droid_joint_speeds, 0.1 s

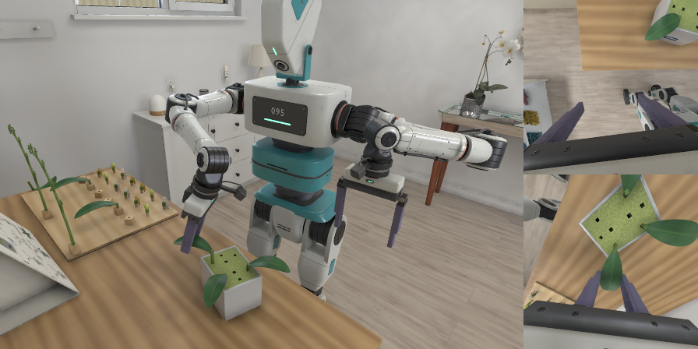R joints 95 -3 -102 64 -92 94 -47, 527 -13 159, 11 -28 -95, 92 39 0, 44. L joints 127 93 -113 136 -81 101 -136, 279 361 218, 0 0 -100, 0 -100 0, 128. Torso joints 398. Base. Camera 1013 563 713, -73 -52 -43, -59 81 2

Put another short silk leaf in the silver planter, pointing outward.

[-0.03, -0.01, -0.02, -0.01, -0.02, -0.03, 0.00, 0.68, 0.00, 0.00, 0.00, 0.00, 0.00, 0.00, 0.00, 0.00, 0.000, 0.000, 0.000, 0.00]
